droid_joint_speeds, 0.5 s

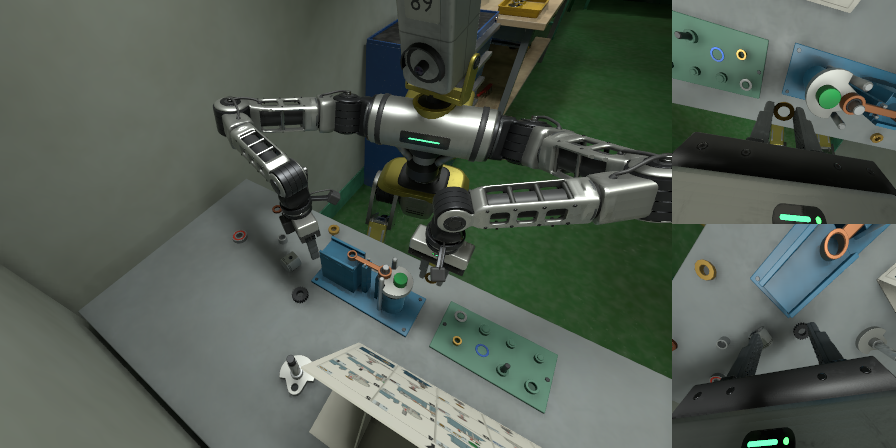R joints 105 58 -101 120 -80 83 -77, 377 -204 146, 0 9 -100, 67 74 7, 63. L joints 115 32 -108 113 -72 79 65, 377 97 166, -1 1 -100, -18 -98 -1, 28. Torso joints 348. Base. Camera 786 74 764, -60 -29 -75, -38 92 -5

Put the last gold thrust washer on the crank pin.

[-0.19, 0.33, -0.17, 0.00, -0.37, -0.07, -0.77, 0.42, 0.03, -0.55, 0.14, -0.32, 0.17, 0.00, 0.19, 0.79, -0.001, 0.000, 0.000, 0.000]
